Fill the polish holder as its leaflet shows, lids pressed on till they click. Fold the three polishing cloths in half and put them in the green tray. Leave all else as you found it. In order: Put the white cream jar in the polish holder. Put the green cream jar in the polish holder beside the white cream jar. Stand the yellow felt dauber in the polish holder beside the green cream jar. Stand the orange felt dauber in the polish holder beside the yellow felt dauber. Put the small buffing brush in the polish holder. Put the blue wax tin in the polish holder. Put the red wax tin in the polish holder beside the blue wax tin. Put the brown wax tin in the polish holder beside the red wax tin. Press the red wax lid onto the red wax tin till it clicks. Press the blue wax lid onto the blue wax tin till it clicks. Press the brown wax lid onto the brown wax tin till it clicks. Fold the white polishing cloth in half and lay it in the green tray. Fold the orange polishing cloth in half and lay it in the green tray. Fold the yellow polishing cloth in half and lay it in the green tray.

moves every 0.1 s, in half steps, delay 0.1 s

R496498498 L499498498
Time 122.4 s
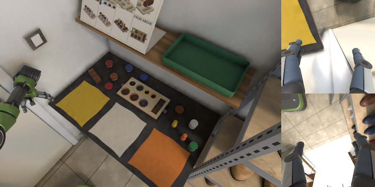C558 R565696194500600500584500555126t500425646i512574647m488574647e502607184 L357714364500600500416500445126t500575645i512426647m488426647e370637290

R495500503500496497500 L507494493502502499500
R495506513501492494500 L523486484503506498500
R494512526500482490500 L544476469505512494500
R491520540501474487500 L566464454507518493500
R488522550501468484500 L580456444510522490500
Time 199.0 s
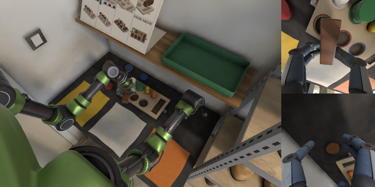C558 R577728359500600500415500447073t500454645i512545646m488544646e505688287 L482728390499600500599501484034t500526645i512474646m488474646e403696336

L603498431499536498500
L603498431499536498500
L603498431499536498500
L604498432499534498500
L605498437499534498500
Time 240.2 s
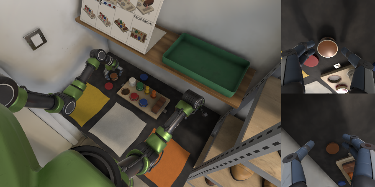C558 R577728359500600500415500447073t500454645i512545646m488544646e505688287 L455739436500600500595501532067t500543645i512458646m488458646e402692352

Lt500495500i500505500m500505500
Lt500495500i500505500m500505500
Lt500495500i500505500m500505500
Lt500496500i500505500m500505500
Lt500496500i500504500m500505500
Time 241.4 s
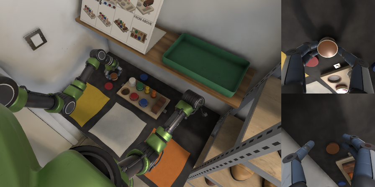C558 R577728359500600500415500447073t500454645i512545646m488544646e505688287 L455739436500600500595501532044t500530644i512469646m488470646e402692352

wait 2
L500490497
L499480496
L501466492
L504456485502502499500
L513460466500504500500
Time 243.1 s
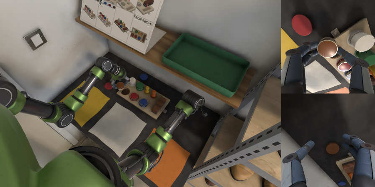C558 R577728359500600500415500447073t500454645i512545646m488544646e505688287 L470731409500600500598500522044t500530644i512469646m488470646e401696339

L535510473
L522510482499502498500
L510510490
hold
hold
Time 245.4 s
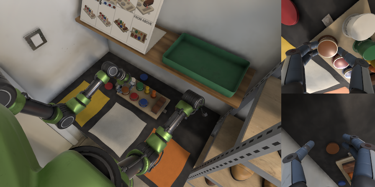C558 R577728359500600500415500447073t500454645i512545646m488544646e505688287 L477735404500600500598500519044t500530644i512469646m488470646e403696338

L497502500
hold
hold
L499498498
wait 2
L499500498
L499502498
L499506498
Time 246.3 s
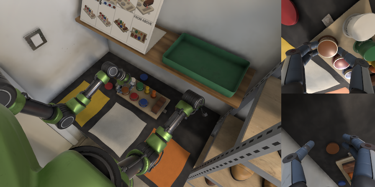C558 R577728359500600500415500447073t500454645i512545646m488544646e505688287 L477736404500600500598500519044t500530644i512469646m488470646e403696338

L499508498
L499508498
L499506498
hold
hold
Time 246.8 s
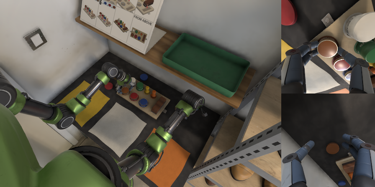C558 R577728359500600500415500447073t500454645i512545646m488544646e505688287 L477737404500600500598500519044t500530644i512469646m488470646e403696337

L497502500t500489498i500511498m500511498
Lt500496499i500504499m500504499
Lt500501500i500499500m500499500
Lt500502500i500498500m500498500
Lt500503500i500496500m500496500
Lt500503500i500496500m500495500
Lt500508500i500493500m500491500
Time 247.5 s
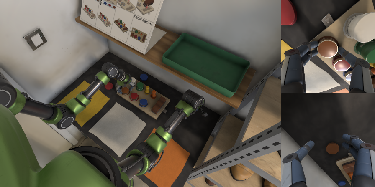C558 R577728359500600500415500447073t500454645i512545646m488544646e505688287 L477737404500600500598500519049t500534645i512466646m488468646e402696337

Lt500507501i500495501m500490501
Lt500505501m500490501
Lm500492501
Li500499500m500494500
Li500499500
Li500498500m500497500
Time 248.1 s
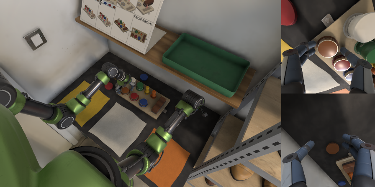C558 R577728359500600500415500447073t500454645i512545646m488544646e505688287 L477737404500600500598500519065t500541645i512461646m488457647e403696337

Lm500499500
Lm500501500
hold
Lm500502500
L499496498t500504500i500494500m500499500
L499486498t500505500i500493500
L493474500t500504500
L482462505t500501500i500499500m500501500
L460462513i500502500m500501500
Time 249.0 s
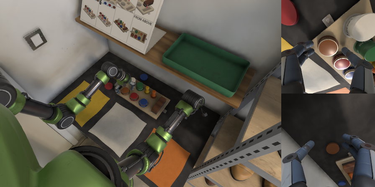C558 R577728359500600500415500447073t500454645i512545646m488544646e505688287 L477735404500600500598500519073t500545646i512454646m488456646e403696337

L438476523
L418488533
L409498537500498500500
L404500537
L404502537
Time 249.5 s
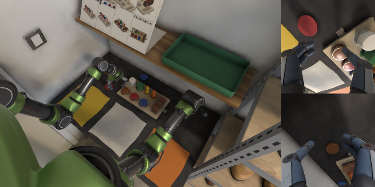C558 R577728359500600500415500447073t500454645i512545646m488544646e505688287 L463731410500600500598500520071t500545646i512456646m488456646e399697337

L414506533
L433518527
L458522520
L475524513
L486518507
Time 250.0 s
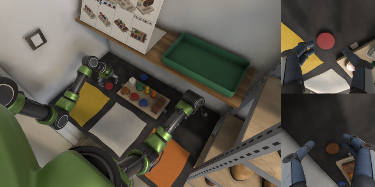C558 R577728359500600500415500447073t500454645i512545646m488544646e505688287 L449734416501600500598499520071t500545646i512456646m488456646e394698337

hold
hold
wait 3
L499502498
L499508498
L499516498
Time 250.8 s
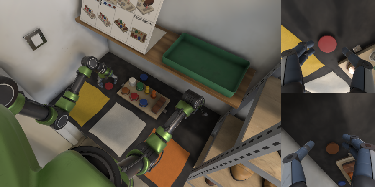C558 R577728359500600500415500447073t500454645i512545646m488544646e505688287 L448736417500600500598500520071t500545646i512456646m488456646e394698336

L499522498
L499524498
L499522498
L499516498
L499510498
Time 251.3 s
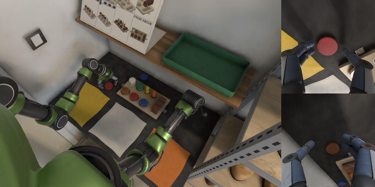C558 R577728359500600500415500447073t500454645i512545646m488544646e505688287 L448740417500600500598500520071t500545646i512456646m488456646e394698336

hold
hold
hold
Lt500495500i500505500m500505500
hold
Lt500495500i500505500m500505500
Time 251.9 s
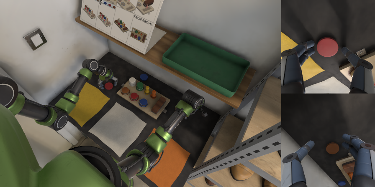C558 R577728359500600500415500447073t500454645i512545646m488544646e505688287 L447742417500600500598500520068t500543646i512457646m488457646e393698336

Lt500495500i500505500m500505500
Lt500495500i500505500m500505500
Lt500495500i500505500m500505500
Lt500495500i500505500m500505500
Lt500495500i500505500m500505500
Lt500495500i500505500m500505500
Lt500500499i500500501m500505500
Lt500496499i500503500m500502500
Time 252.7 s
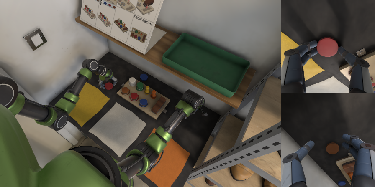C558 R577728359500600500415500447073t500454645i512545646m488544646e505688287 L448742417500600500598500520052t500534646i512464647m488465647e393698336

Lt500490498i500507499m500506499
Lt500483496i500511498m500510498
Li500512498m500511498
Lt500484497i500514498m500513498
Lt500485497
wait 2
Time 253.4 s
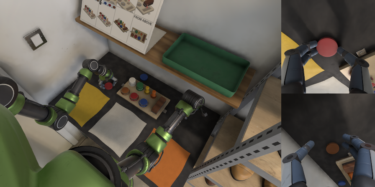C558 R577728359500600500415500447073t500454645i512545646m488544646e505688287 L447742417500600500598500520049t500532645i512465647m488466647e393698336

L499498498
L499494498
L499486498
L499478498
L500462497
L505450497
L518444490
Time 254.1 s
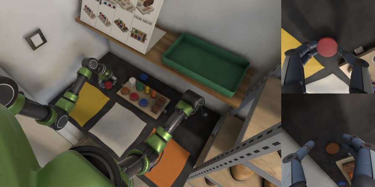C558 R577728359500600500415500447073t500454645i512545646m488544646e505688287 L448738417500600500598500520049t500532645i512465647m488466647e394698336

L533448482
L554464470
L569480462
L580492457
L583496455
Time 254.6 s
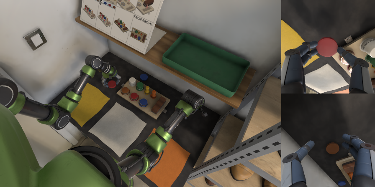C558 R577728359500600500415500447073t500454645i512545646m488544646e505688287 L457730412500600500598500520049t500532645i512465647m488466647e396697337

L586498455
L585498453
L586498455
L585498453
L586498455
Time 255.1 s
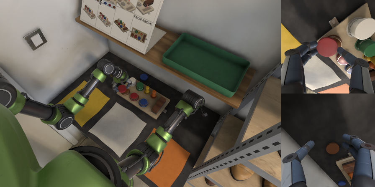C558 R577728359500600500415500447073t500454645i512545646m488544646e505688287 L475730403500600500598500520049t500532645i512465647m488466647e401697337

L583500455
L573500461
L558504467
L539508475
L525512483
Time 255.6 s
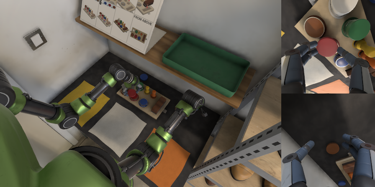C558 R577728359500600500415500447073t500454645i512545646m488544646e505688287 L490730395500600500598500520049t500532645i512465647m488466647e408695337

L514512488
L507510493
hold
hold
hold
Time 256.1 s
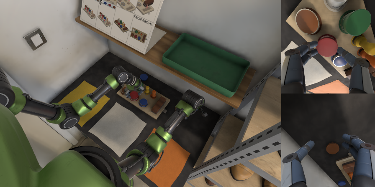C558 R577728359500600500415500447073t500454645i512545646m488544646e505688287 L493733393500600500598500520049t500532645i512465647m488466647e409695337

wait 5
L497498500
hold
hold
L497500500
L497502500
L497504500
L499504498
L500504500
L500504500
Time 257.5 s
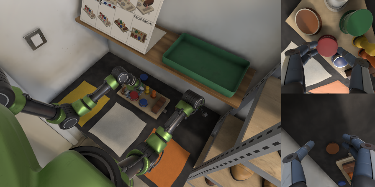C558 R577728359500600500415500447073t500454645i512545646m488544646e505688287 L492733393500600500598500520049t500532645i512465647m488466647e408695337

L499504498
L497504500
L497506500
L497506500
hold
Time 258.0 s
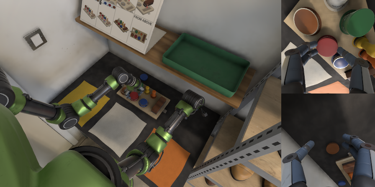C558 R577728359500600500415500447073t500454645i512545646m488544646e505688287 L493734393500600500598500520049t500532645i512465647m488466647e408695337

hold
L499500498
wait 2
L499502498t500479494i500520495m500518495
L499504498t500476492i500522494m500521494
L499506498t500475492i500523494m500522494
L497506500m500521495
L497506500
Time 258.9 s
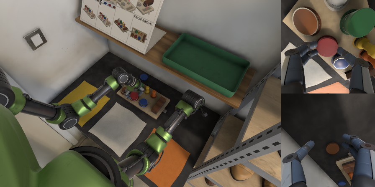C558 R577728359500600500415500447073t500454645i512545646m488544646e505688287 L493735393500600500598500520048t500532645i512466646m488467646e408695337

hold
hold
L497508500
L497510500
hold
L497512500
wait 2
L497514500
L497516500
L497518500
L497518500
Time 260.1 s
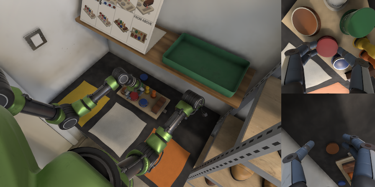C558 R577728359500600500415500447073t500454645i512545646m488544646e505688287 L493736393501600500598499520048t500531645i512466646m488467646e408695337

hold
Lt500474492i500521496
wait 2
L497518500
L496520498
hold
L496522498
hold
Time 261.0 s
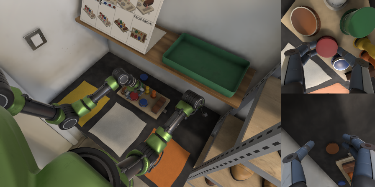C558 R577728359500600500415500447073t500454645i512545646m488544646e505688287 L493736393501600500598499520048t500531644i512465646m488466646e408695337

hold
hold
L496514501t500476493i500521496m500520496
L496508501t500479494i500519497m500518497
L496504501t500481495i500517497m500516497
L497500500500498500500t500482495i500516497m500515497
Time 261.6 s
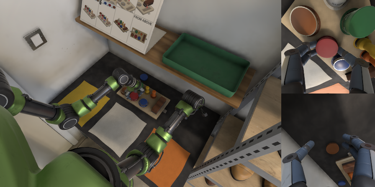C558 R577728359500600500415500447073t500454645i512545646m488544646e505688287 L493736393500600500598500520048t500531644i512465646m488466646e409695337

L497496500t500483496m500514498
L497494500i500515498
L497492500t500484496i500514498
L497490500m500513498
hold
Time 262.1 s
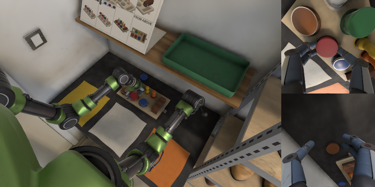C558 R577728359500600500415500447073t500454645i512545646m488544646e505688287 L493736393500600500598500521048t500531645i512465647m488466646e408695337

hold
hold
Lt500485497
hold
hold
L497496500
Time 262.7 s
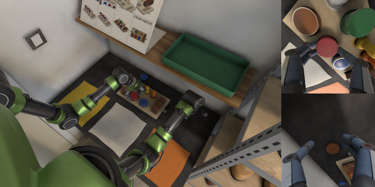C558 R577728359500600500415500447073t500454645i512545646m488544646e505688287 L493735393500600500598500521048t500532645i512465647m488467646e408695337

hold
L497494500
L497494500
hold
hold
hold
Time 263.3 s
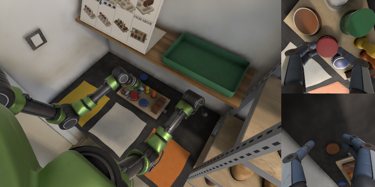C558 R577728359500600500415500447073t500454645i512545646m488544646e505688287 L492734393500600500598500521048t500532645i512465647m488467646e408695337

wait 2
L499500498
L499504498
L499508498
L497510500
L497510500
L497508500
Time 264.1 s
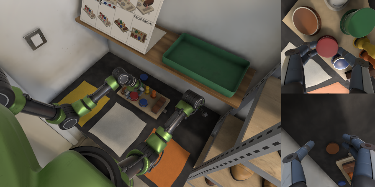C558 R577728359500600500415500447073t500454645i512545646m488544646e505688287 L493735393500600500598500521048t500532645i512465647m488467646e408695337

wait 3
Lt500492498i500506499m500506499
Lt500501500i500501500m500501500
Lt500502500i500499500m500499500
Lt500502500i500497500m500497500
Lt500503500i500496500m500496500
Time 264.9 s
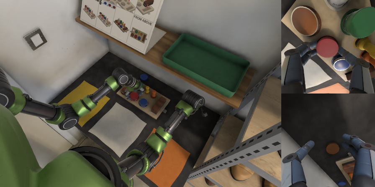C558 R577728359500600500415500447073t500454645i512545646m488544646e505688287 L492736393500600500598500521051t500534645i512464647m488466646e408695336

Lt500508500i500492500m500492500
Lt500509500i500495500m500494500
L499498498t500506500
hold
hold
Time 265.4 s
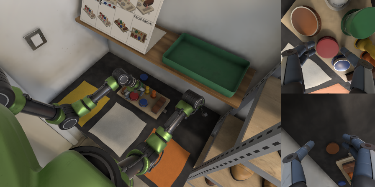C558 R577728359500600500415500447073t500454645i512545646m488544646e505688287 L492737393500600500598500521067t500543645i512458647m488458646e408695336

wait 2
L499488498t500498500i500502500m500502500
L497476500t500493500i500505500m500505500
L497458500t500497500i500502500m500502500
L500448503t500500501
L504444512m500499500
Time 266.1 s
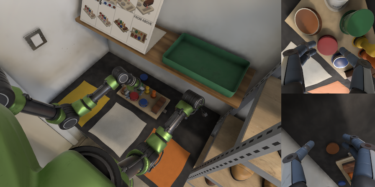C558 R577728359500600500415500447073t500454645i512545646m488544646e505688287 L492733393500600500598500521060t500539645i512461647m488461646e408695337

L509450528t500502500
L518464553
L524480576
L530492592
L533498596502498499500
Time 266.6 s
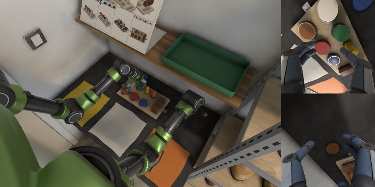C558 R577728359500600500415500447073t500454645i512545646m488544646e505688287 L496725402500600500598500521063t500541645i512460647m488461646e414692343

L532498599
L531498598
L531498598
L532498595
L529506587503498498500
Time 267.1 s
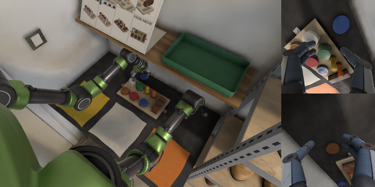C558 R577728359500600500415500447073t500454645i512545646m488544646e505688287 L503725423500600500598500522063t500541645i512460647m488461646e424683357

L525514575
L517530552
L509542528
L504546509
L502540503
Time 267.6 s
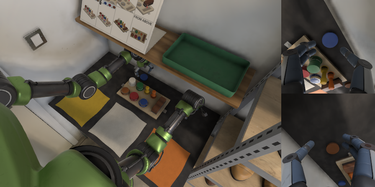C558 R577728359500600500415500447073t500454645i512545646m488544646e505688287 L507731435501600501597499522063t500541645i512460647m488461646e430673367

L501530502
L501520502
L500512500
hold
hold
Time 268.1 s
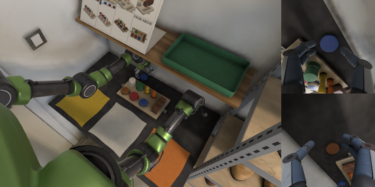C558 R577728359500600500415500447073t500454645i512545646m488544646e505688287 L508736436501600502597499522063t500541645i512460647m488461646e431672368

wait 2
L499500498
L500504500
L501510502
L501514502
L498516501
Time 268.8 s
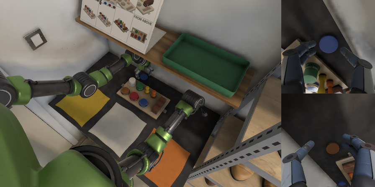C558 R577728359500600500415500447073t500454645i512545646m488544646e505688287 L508738436501600502597499522063t500541645i512460647m488461646e432671368

L498516501
L497516500
L499514498
L499510498
L499506498
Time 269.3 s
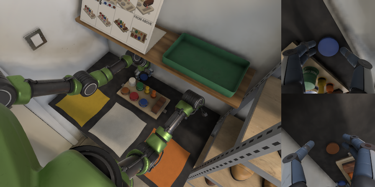C558 R577728359500600500415500447073t500454645i512545646m488544646e505688287 L509741437501600502597499522063t500541645i512460647m488461646e432670369

hold
hold
hold
Lt500496500i500504500m500504500
Lt500495500i500505500m500505500
Lt500495500
